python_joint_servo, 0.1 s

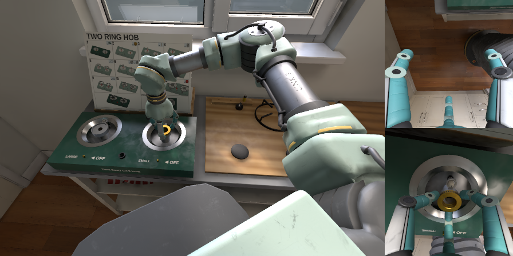R joints 99 25 -110 95 -109 88 3, 514 -111 80, -1 -1 -100, -79 -62 1, 45, tips 0 -29 146, 28 17 146, -27 15 146. L joints 125 64 -104 106 -117 129 -93, 419 370 285, 0 0 -100, 0 -100 0, 142, tips 0 82 147, 71 -41 147, -71 -41 147. Torso joints 308. Base. Head -25 49. Camera 96 -32 561, 59 -28 -75, -43 -90 0
right.servo_j([1.721, 0.438, -1.917, 1.655, -1.904, 1.534, 0.060])
right.gripper.move(0.045)
right.move_thumb(0.000, -0.029, 0.146)
right.move_index(0.028, 0.017, 0.146)
right.move_middle(-0.027, 0.015, 0.146)
left.servo_j([2.175, 1.115, -1.807, 1.858, -2.037, 2.245, -1.625])
left.gripper.move(0.142)
left.move_thumb(0.000, 0.082, 0.147)
left.move_index(0.071, -0.041, 0.147)
left.move_middle(-0.071, -0.041, 0.147)
torso.move(0.308)
base.move(0.000, 0.000, 0.000)
head.move(-0.443, 0.849)

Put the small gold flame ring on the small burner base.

right.servo_j([1.754, 0.456, -1.920, 1.680, -1.887, 1.546, 0.055])
right.gripper.move(0.052)
right.move_thumb(0.000, -0.033, 0.146)
right.move_index(0.031, 0.019, 0.146)
right.move_middle(-0.030, 0.017, 0.146)
left.servo_j([2.175, 1.116, -1.807, 1.860, -2.037, 2.245, -1.624])
